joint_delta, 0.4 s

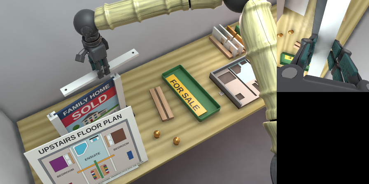R joints 130 47 46 91 -63 -79 -31, 794 -365 366, -1 -1 -100, 88 -47 -1, 35. Torso joints 688. Base. Camera 310 143 1144, 31 -49 -81, -89 -46 -6

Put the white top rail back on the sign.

R460426528471520526513465 B500500500
